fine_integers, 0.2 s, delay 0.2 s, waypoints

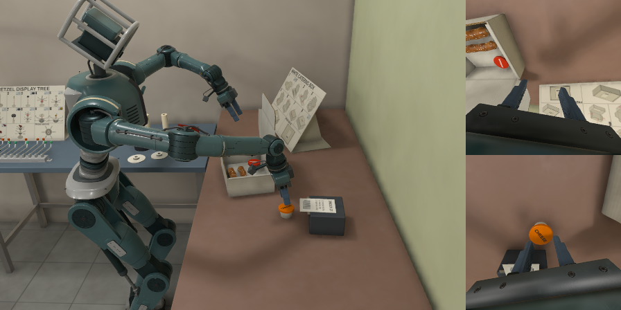R 638 -245 72, 21 2 -98, -10 100 0, 39. L 509 260 177, 46 -12 -88, 25 97 0, 63. Base. Camera 438 -1432 872, 2 88 -47, 100 -5 -4
63782,-24487,7202,-1443,29206,170,3934,50879,25963,17659,3409,26276,-849,6314,0,0,0

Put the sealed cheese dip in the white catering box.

63764,-24886,5802,-1457,29213,166,7984,50921,25939,17759,3388,26316,-806,6314,1,17,6
